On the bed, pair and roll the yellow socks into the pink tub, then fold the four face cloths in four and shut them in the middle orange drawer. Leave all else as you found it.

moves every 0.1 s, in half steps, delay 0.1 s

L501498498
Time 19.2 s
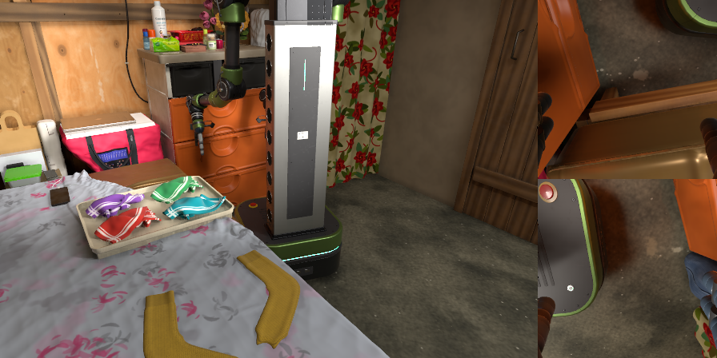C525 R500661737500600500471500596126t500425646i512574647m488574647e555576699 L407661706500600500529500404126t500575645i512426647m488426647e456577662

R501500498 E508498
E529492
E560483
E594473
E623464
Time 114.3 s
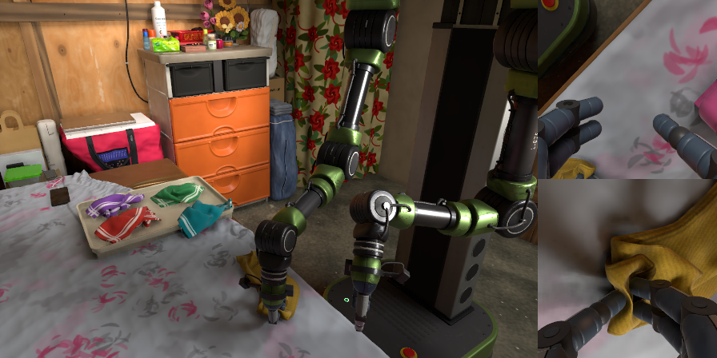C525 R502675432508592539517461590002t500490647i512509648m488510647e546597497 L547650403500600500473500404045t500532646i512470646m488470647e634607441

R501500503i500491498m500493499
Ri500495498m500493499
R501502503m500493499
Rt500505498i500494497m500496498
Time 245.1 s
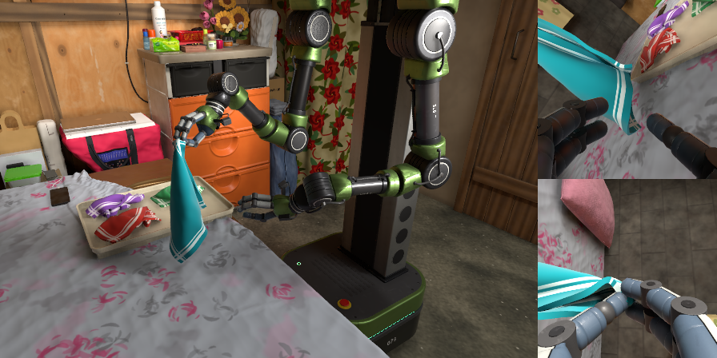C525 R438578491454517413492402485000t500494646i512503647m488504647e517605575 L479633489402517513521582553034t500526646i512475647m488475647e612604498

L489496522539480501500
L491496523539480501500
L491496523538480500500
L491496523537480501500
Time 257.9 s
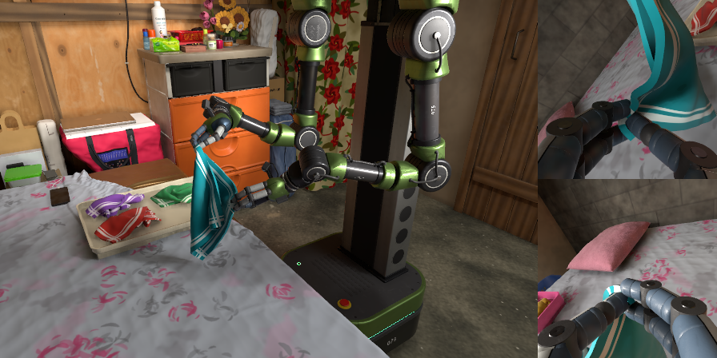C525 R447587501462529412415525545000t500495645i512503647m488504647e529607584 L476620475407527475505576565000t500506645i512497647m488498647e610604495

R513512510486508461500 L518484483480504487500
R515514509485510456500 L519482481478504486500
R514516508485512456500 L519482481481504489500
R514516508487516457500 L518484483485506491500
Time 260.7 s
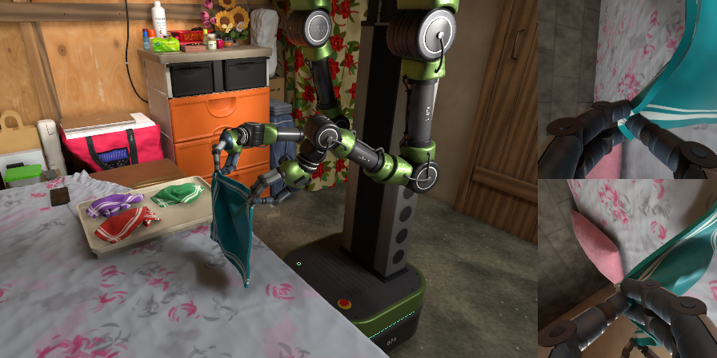C525 R460609507474547416548582531000t500495645i512503647m488504647e559601600 L489609461414545476540588525000t500506645i512497647m488498647e602606496

hold
hold
hold
hold
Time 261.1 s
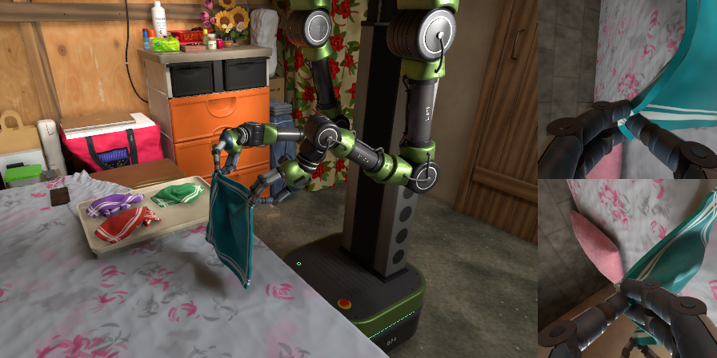C525 R460609507474547416548582531000t500495645i512503647m488504647e559601600 L489609460414545476540588525000t500506645i512497647m488498647e602606496

hold
hold
hold
hold
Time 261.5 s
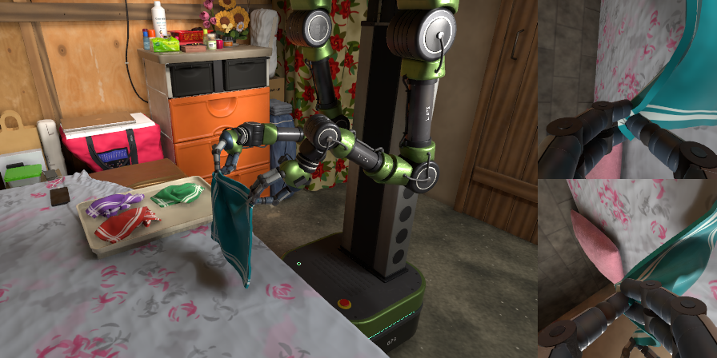C525 R460609507474547416548582531000t500495645i512503647m488504647e559601600 L489609460414545476540588525000t500506645i512497647m488498647e602606496

hold
hold
hold
hold
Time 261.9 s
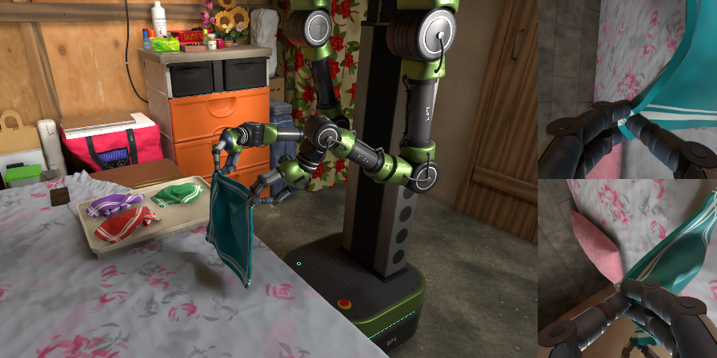C525 R460609507474547416548582531000t500495645i512503647m488504647e559601600 L489609460414545476540588525000t500506645i512497647m488498647e602606496

hold
hold
hold
hold
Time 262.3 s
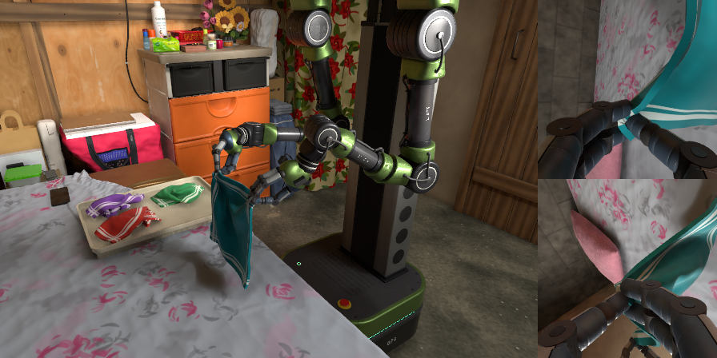C525 R460609507474547416548582531000t500495645i512503647m488504647e559601600 L489609460414545476540588525000t500506645i512497647m488498647e602606496

hold
hold
hold
hold
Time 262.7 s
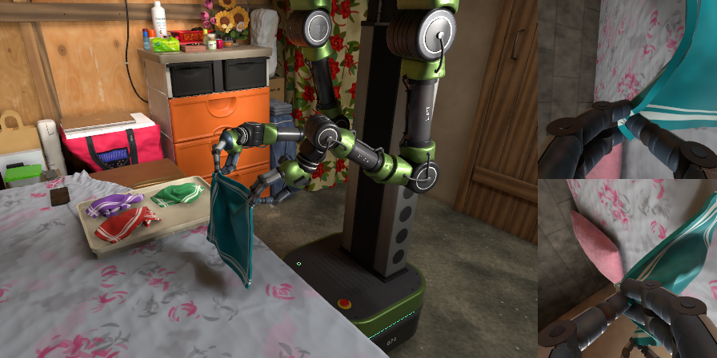C525 R460609507474547416548582531000t500495645i512503647m488504647e559601600 L489609460414545476540588525000t500506645i512497647m488498647e602606496

hold
hold
hold
hold
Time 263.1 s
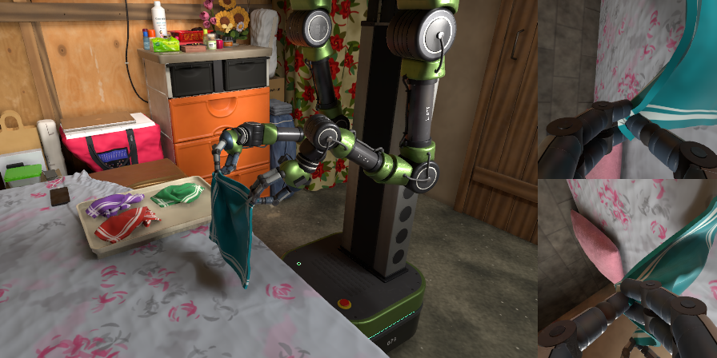C525 R460609507474547416548582531000t500495645i512503647m488504647e559601600 L489609460414545476540588525000t500506645i512497647m488498647e602606496

hold
hold
hold
hold
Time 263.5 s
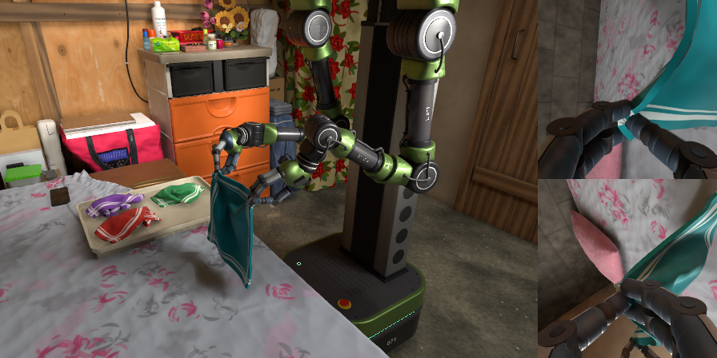C525 R460609507474547416548582531000t500495645i512503647m488504647e559601600 L489609460414545476540588525000t500506645i512497647m488498647e602606496

hold
hold
hold
hold
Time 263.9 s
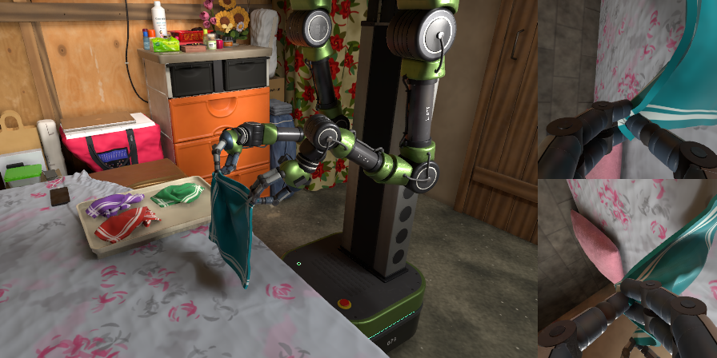C525 R460609507474547416548582531000t500495645i512503647m488504647e559601600 L489609460414545476540588525000t500506645i512497647m488498647e602606496

hold
hold
hold
R498504503 L504504498501500498500
R496512507501500498500 L504512493
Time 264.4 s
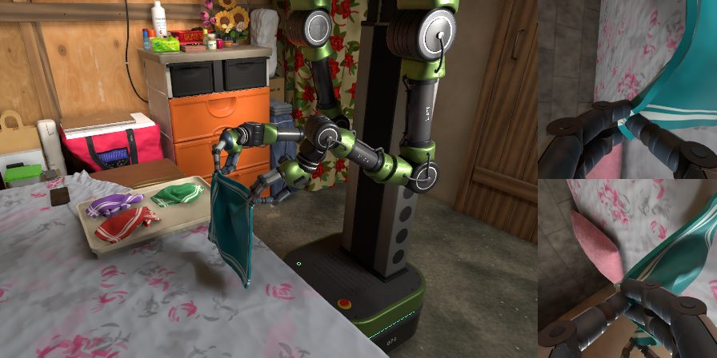C525 R460609507474547416548582531000t500495645i512503647m488504647e559601599 L489609460414545476540588525000t500506645i512497647m488498647e602606496

R491522506 L505520489503500495500
R489528507502500497500 L504528486504500493500
R487536502502500497500 L498536487504500493500
R485540498502500497500 L493540489504500493500
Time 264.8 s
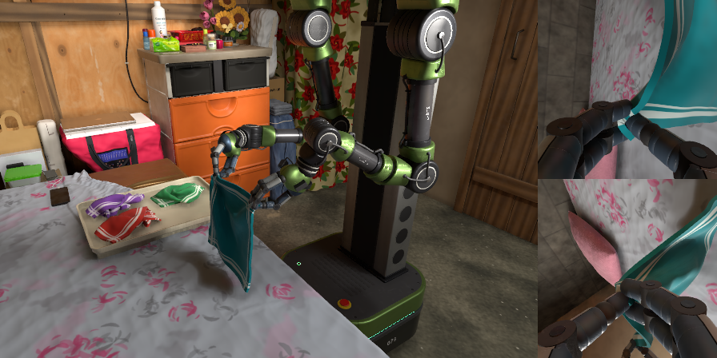C525 R458613508475548416550581532000t500495645i512503647m488504647e558602598 L489613458416549477543586527000t500506645i512497647m488498647e602606496

R484542492502500497500 L486542489503500495500
R482542491502500497500 L484540488503500495500
R481540489502500497500 L480540487503500495500
R480540487502500497500 L478538486502500492500
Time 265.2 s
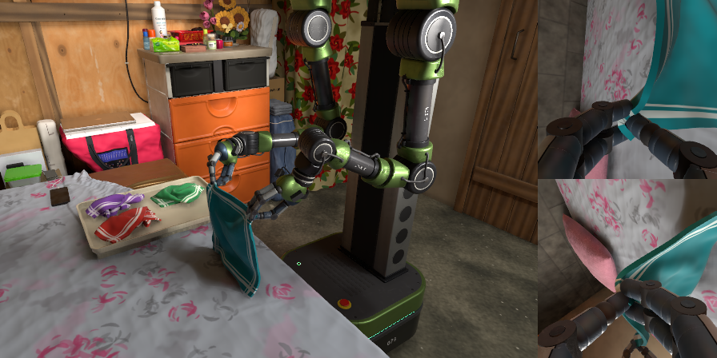C525 R455620506476550417551580532000t500495645i512503647m488504647e555603596 L487620456417551478545585528000t500506645i512497647m488498647e599606495

R476536485502502497500 L476536485502500492500
R474536484502502497500 L474534484504500493500
R473534483502500497500 L473534483504500493500
R471532482502500497500 L471532482504500493500
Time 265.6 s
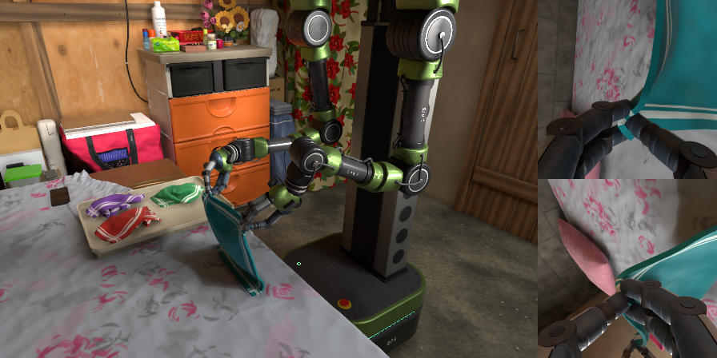C525 R451626504476551417553578533000t500495645i512503647m488504647e550604594 L482626454419555480548582530000t500506645i512496647m488498647e594607493

R469530481502500497500 L469530481504500493500
R468528480502500497500 L469528478504500493500
R468526480502500497500 L469526478504498493500
R468524480503500495500 L469524478504500493500
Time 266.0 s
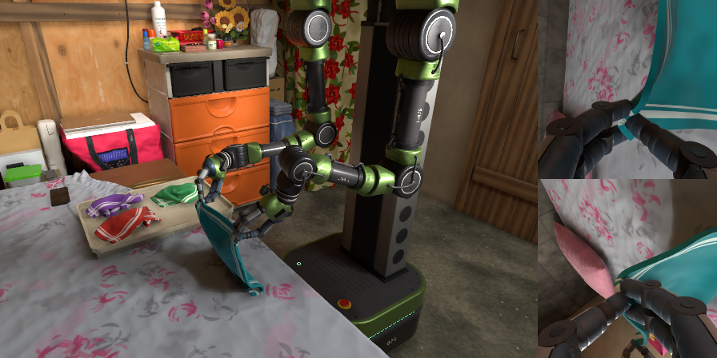C525 R446631500478552418554577534000t500495645i512503647m488504647e544606591 L477631450421559481551579532000t500506645i512496647m488498647e588607490

R468524480 L468524480505500491500
R468526480503500495500 L466524479504500493500
R466526479 L466524479504500493500
R466526479505502496500 L466526479504500493500
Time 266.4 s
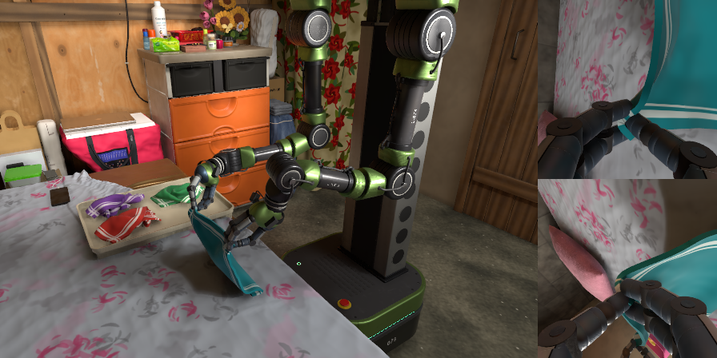C525 R440636497479554418556575535000t500495645i512502647m488504647e538607588 L472635447424562482555576534000t500506645i512496647m488498647e581606487

R466524479 L466524479504500493500
R466524479503500495500 L466524479
R466524479503500495500 L468524480503500495500
R466524479503500495500 L466524479503500495500
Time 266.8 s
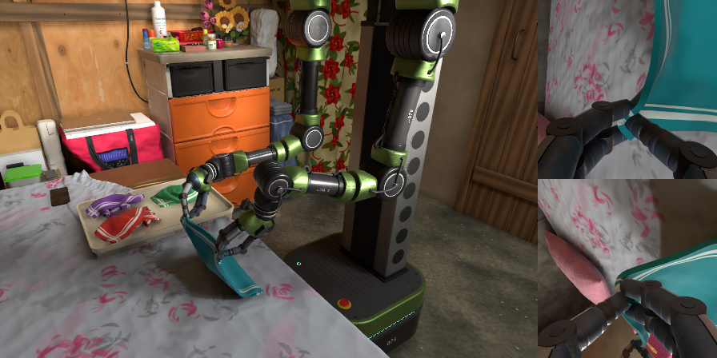C525 R434640493480556420558573537000t500495645i512502647m488504647e531607585 L466640443426565484557574536000t500506645i512496647m488498647e574605484

R468522480 L469522478504500493500
R471522482502500497500 L470520480
R474516484502500497500 L475516483503500495500
R481512489502500497500 L481512489
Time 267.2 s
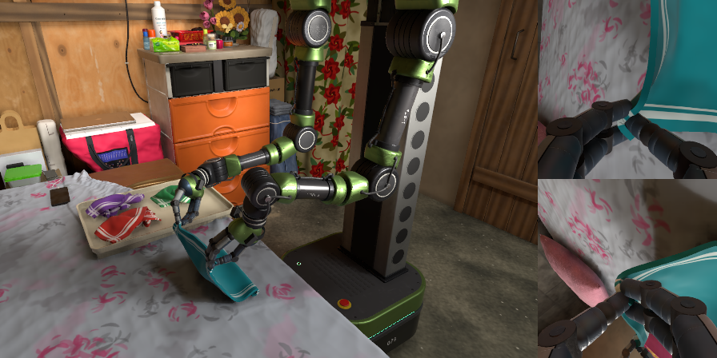C525 R429644490481557420559571537000t500495645i512502647m488504647e525607581 L461644440428568485559571537000t500506645i512496647m488498647e568604480

R488506493 L488506493
hold
hold
hold
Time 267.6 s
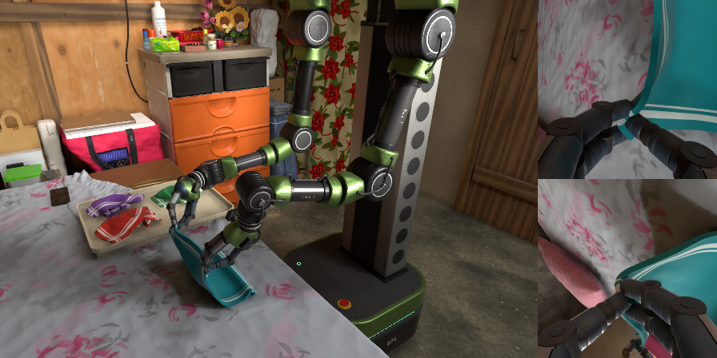C525 R428645489482558421560571538000t500495645i512502647m488504647e523606580 L459645439429568485560571538000t500506645i512496647m488498647e566603479

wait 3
R493500496 L493500496
R485500491 L485500491
R473502483 L473502483
R464506478 L465504476
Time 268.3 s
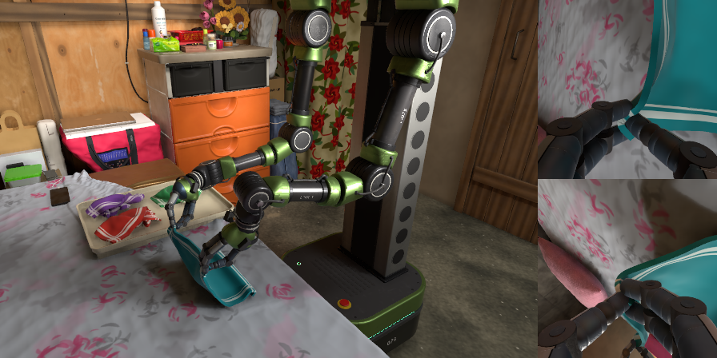C525 R426645488482558421560571538000t500495645i512502647m488504647e521606579 L457645438429568485560571538000t500506645i512496647m488498647e563602478

R456504473 L457504471
R452506471 L453506469
R448504470 L450506467
R446506469 L450506467
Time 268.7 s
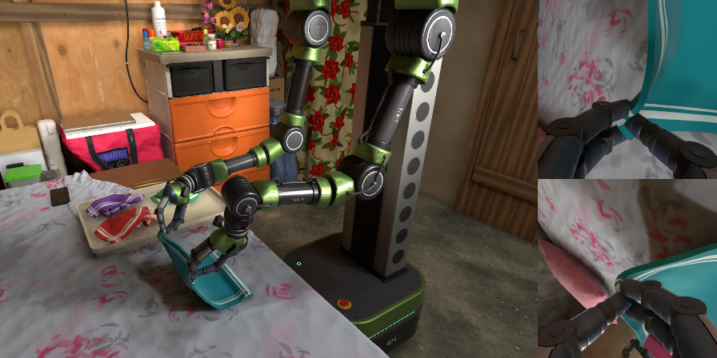C525 R418646483482558421560571538000t500495645i512502647m488504647e512605574 L450646433429568486560571538000t500506645i512496647m488498647e556599474

R446504469 L448504466
R447504468 L450504467
R451504470 L452504468
R454504472 L455504470
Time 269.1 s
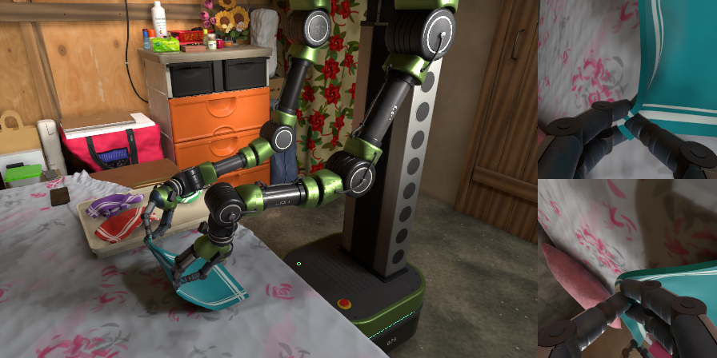C525 R409647478482558421560571538000t500495645i512502647m488504647e502601569 L441647427429568486560571538000t500506645i512496647m488498647e547594469

R461504476 L462502474
R469502481 L472502481
R481500489 L484500488
hold
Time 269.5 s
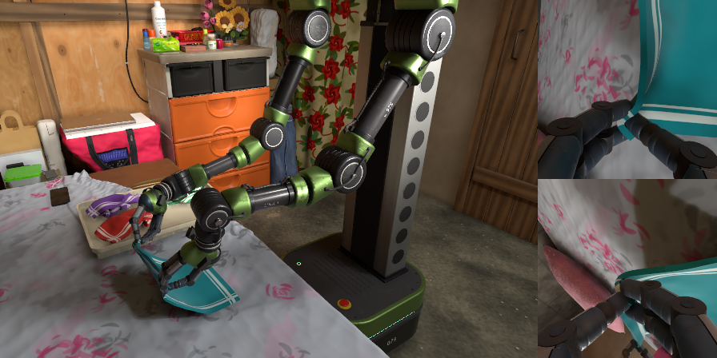C525 R404648474482558421560571538000t500495645i512502647m488504647e495598565 L436648423429568485560571538000t500506645i512496647m488498647e542590466

L498498499
hold
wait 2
R506498501 L508498502
R512498503 L516498505
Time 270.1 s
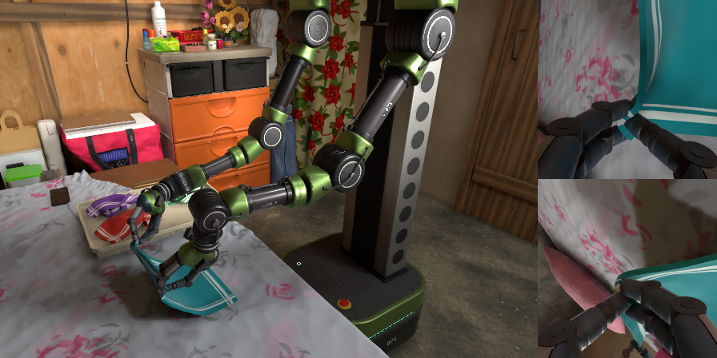C525 R403648474482558421560571538000t500495645i512502647m488504647e495598565 L436648423429568485560571538000t500506645i512496647m488498647e541590465

R520498505 L527500509
R526498507 L536500515
R531500507 L541500518
R534502509 L544502520
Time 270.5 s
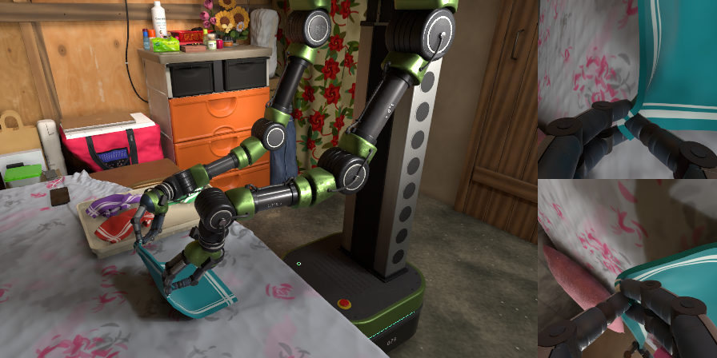C525 R407648475482558421560571538000t500495645i512502647m488504647e499599566 L440648425429568485560571538000t500506645i512496647m488498647e546593468

R537502513 L546502521
R539504517 L546504524
R539504521 L545506525500498500500
R539508524 L544510527
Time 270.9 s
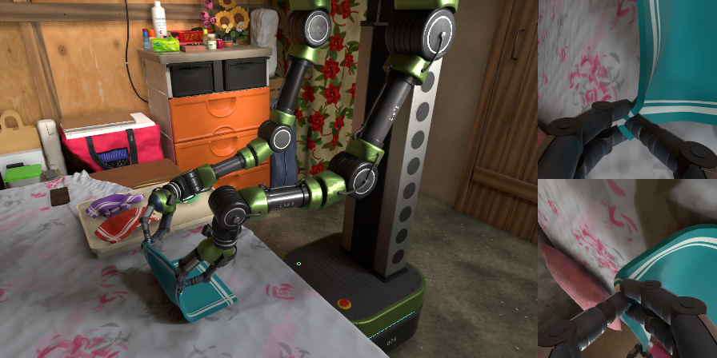C525 R413649477482558421560571538000t500495645i512502647m488504647e505602570 L448649429429568485560571538000t500505645i512496647m488498647e553597471

R538510526 L542512528
R540514527499500497500 L539514528
R539518528 L539518528501500498500
R539518528 L537520527
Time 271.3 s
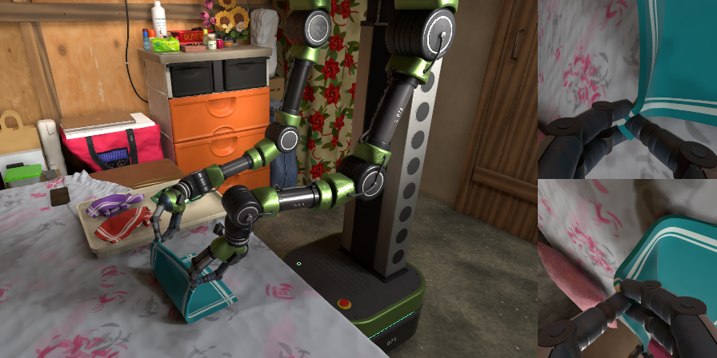C525 R419651481482558421560570538000t500495645i512502647m488504647e511604573 L454651433429569485560570538000t500505645i512496647m488498647e560601475

R537522527501500498500 L535520526
R537522527 L535524526
R535526526501500498500 L535524526501502498500
R535528526 L535528526
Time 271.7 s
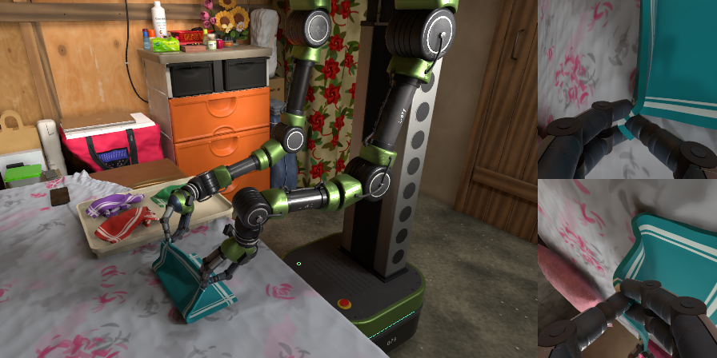C525 R425655486483559421561569538000t500495645i512502647m488504647e516605577 L459655438429569485560570539000t500505645i512496647m488498647e565603479

R533530523501500498500 L534528525
R533532523 L532530524501500498500
R531532522 L531532522
R531534522501500498500 L531534522
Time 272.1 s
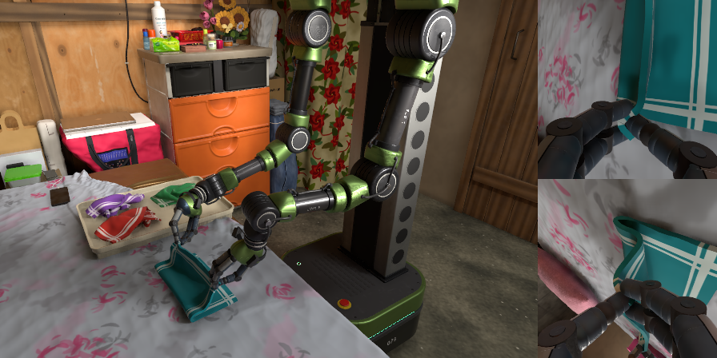C525 R430660490483559421561569539000t500495645i512502647m488504647e520606579 L465660442430570486561569539000t500505645i512496647m488498647e570604481

R531534522 L530536520501500498500
R528532519502500497500 L530538520
R526532518 L526536518502500497500
R523530516 L525536517
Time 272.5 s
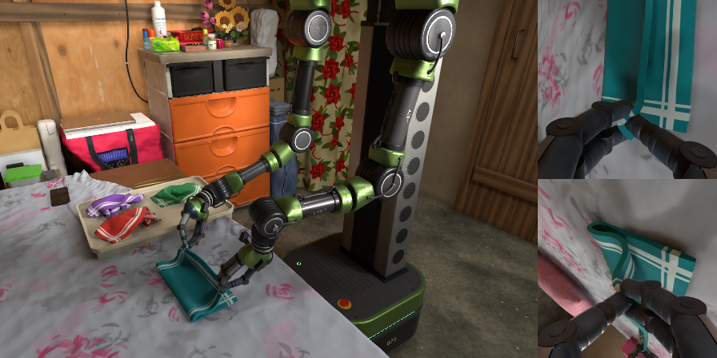C525 R434666493484560422562568539000t500495645i512502647m488504647e523606580 L469666445431571486562568539000t500505645i512496647m488498647e574605484

R519526514501500498500 L518528513
R514518511 L514524511
R510512506
hold
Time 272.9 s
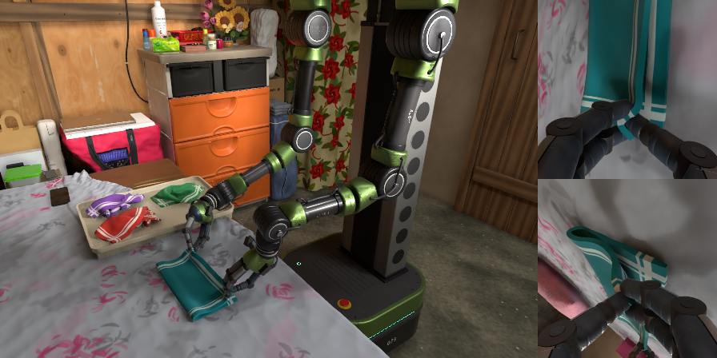C525 R437670495484561422563567539000t500495645i512502647m488504647e524607581 L472671447431571486562567540000t500505645i512496647m488498647e576606484

hold
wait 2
R505502503t500524485i500480488m500479488 L505504503501500498500t500477486i500520489m500519489
R509506505t500510493i500494495m500493494 L509508505t500491494i500507495m500506495
R509508505t500493499i500510499m500508498 L509508505t500507500i500491499m500490499
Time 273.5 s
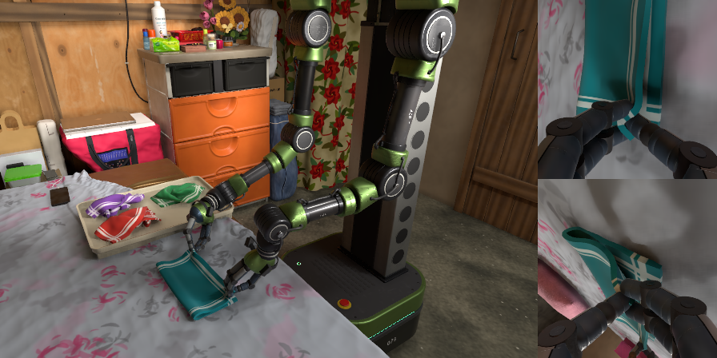C525 R437670495484561422563567540000t500495645i512502647m488504647e524607581 L472671447432572487563567540000t500506645i512496647m488498647e576606485

Rt500486501i500515500m500513500 Lt500514501i500486500m500486500
Rt500484502i500516501m500514500 Lt500515501i500485500m500484500
R501500503 L504498500t500511501m500488500
R503498511t500496500i500504500m500504500 L511498502t500504500i500496500m500495500
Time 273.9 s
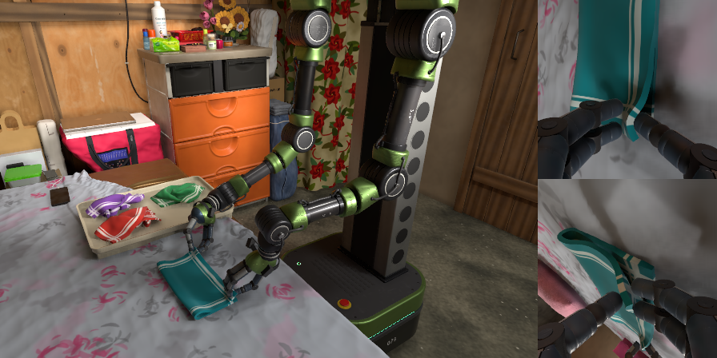C525 R438671496484561422563567539017t500482646i512516647m488516646e524607581 L473672448432572487563567540017t500518645i512483647m488484646e576606485

R507496523 L522496502t500500501m500499500
R510494537t500502500i500499500m500499500 L536494503t500499500i500501500
R510488548t500501500 L550490502t500499500m500501500
R505478553 L558480500
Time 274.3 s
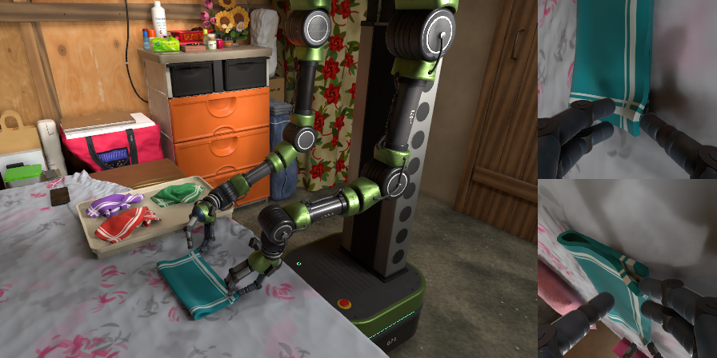C525 R439671500484561422563567540021t500480645i512519647m488519646e527607583 L476672448432572487563567540022t500520646i512481646m488481646e581606487

R504466551 L562470498
R500454542502496501500 L556458492
R500450531505492503500 L549454485499500502500
R498450515508482510500 L539452479498500503500
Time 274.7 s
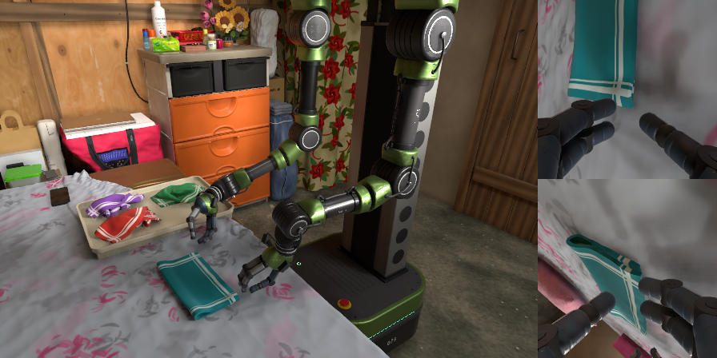C525 R439665507485561422562567540020t500481645i512518647m488518646e532607585 L486667447432572487563567540021t500519646i512482646m488482646e588607490

R499454506512474515500 L530454474497500505500
R497456501515468518500 L526454473496500507500
R497458501515464521500 L524454472496500507500
R496458500517464522500 L524456472496500507500
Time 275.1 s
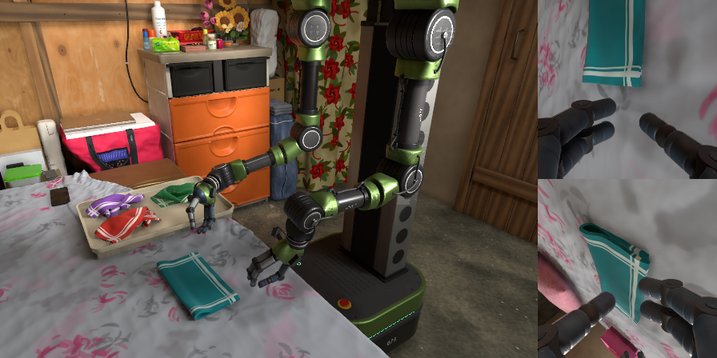C525 R439658508490565425550569553020t500481645i512518647m488518646e531607585 L491659443430570486561569539021t500519646i512482646m488482646e591607492

R497460498517464522500 L524456472496500507500
R496462495518464520500 L522456471495500509500
R493462496518462520500 L522456471495500509500
R491462495516462519500 L522456471495500509500
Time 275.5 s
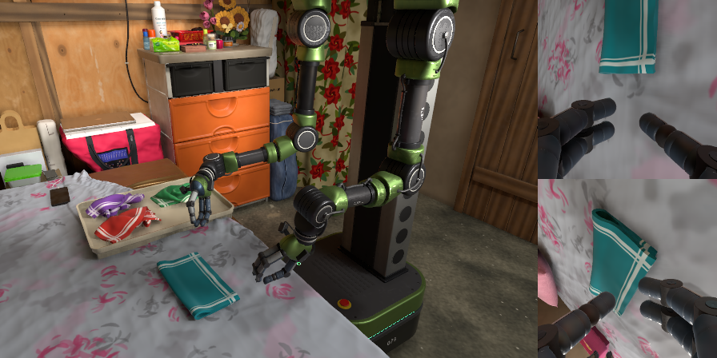C525 R438652508497571430530568567020t500481645i512518647m488518646e526607583 L494652439427567484558572537021t500519646i512482646m488482646e593607494

R490462494516462519500 L521456473496500507500
R491464492516464519500 L521458473496500507500
R488464488517464522500 L519458472496500507500
R487466487517464522500 L519458472495500509500
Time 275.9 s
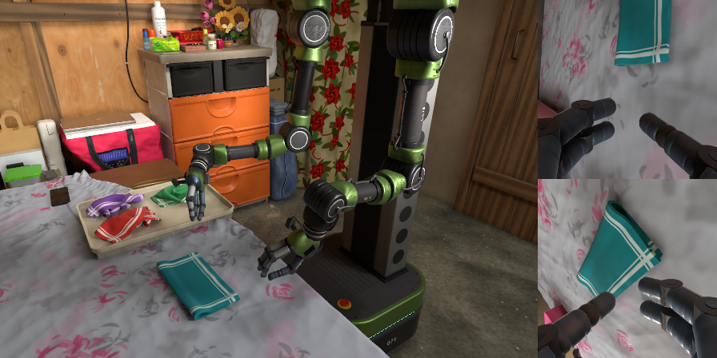C525 R437647507502577437507563577020t500481645i512518647m488518646e518606581 L498645434424563483555575535021t500519646i512482646m488482646e594607495

R486466484517462522500 L519456472495500509500
R484468483516462519500 L519456472495500509500
R483470482516462519500 L518458474496500507500
R479472480516464519500 L518458474496500507500
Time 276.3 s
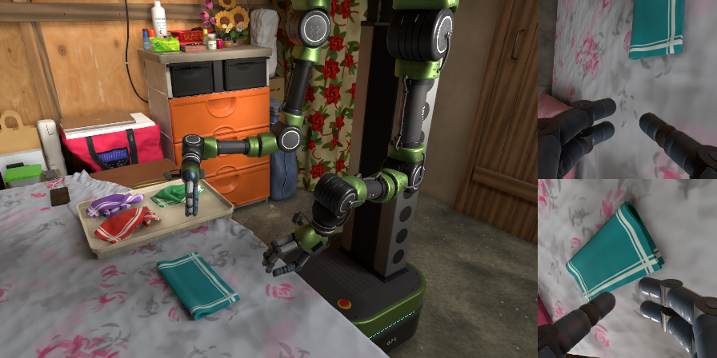C525 R435642505505583445483555582020t500481645i512518647m488518646e510604577 L501638430422559482552579533021t500519646i512482646m488482646e594607496

R477474476518464520500 L518458474496500507500
R475474475517464522500 L518458474495500509500
R472476473517464522500 L517460475495500509500
R472480473516464519500 L516462477
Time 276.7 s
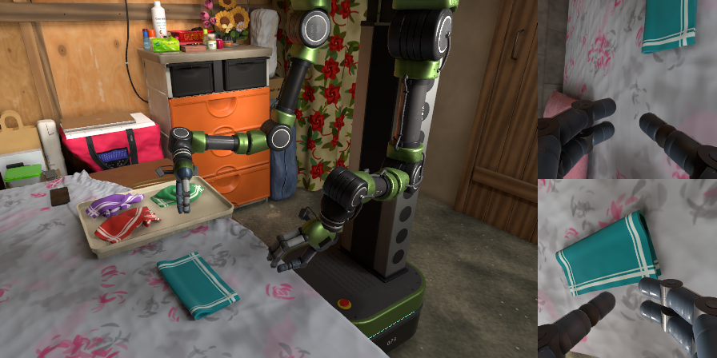C525 R431638501505589454461544581020t500481645i512518647m488518646e500601572 L504632425419556480549582531021t500519646i512482646m488482646e593607496

R472482473515466518500 L515464479494500506500
R475486475512472515500 L513470482
R480488479509478512500 L511476486497498505500
R487492487
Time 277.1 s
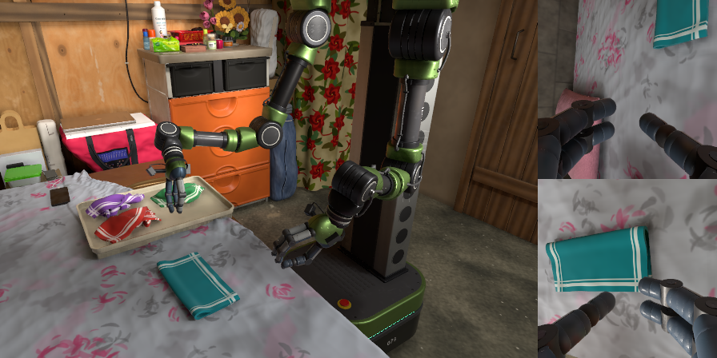C525 R426635497503592461443533575020t500481645i512518647m488518646e492597567 L506626422418553479546584529021t500519646i512482646m488482646e592607495

L505492496
R498498499502498501500 L503496499
R500498500
hold
